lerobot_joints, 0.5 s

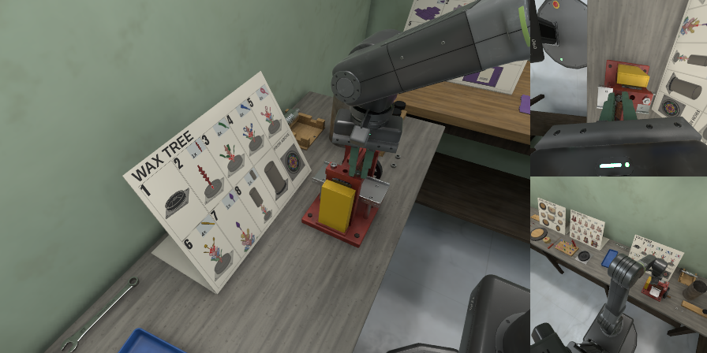R joints 9 24 100 0 56 67, 444 -131 180, 0 0 -100, 97 23 0, 12. Torso joints 454. Camera 326 355 626, 42 -59 -69, -84 -54 -5
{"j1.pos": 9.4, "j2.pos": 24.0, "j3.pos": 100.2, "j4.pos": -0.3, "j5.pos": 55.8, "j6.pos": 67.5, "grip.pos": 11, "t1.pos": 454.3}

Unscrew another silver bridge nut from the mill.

{"j1.pos": 9.5, "j2.pos": 23.8, "j3.pos": 100.3, "j4.pos": 0.0, "j5.pos": 55.9, "j6.pos": 0.4, "grip.pos": 6, "t1.pos": 454.3}
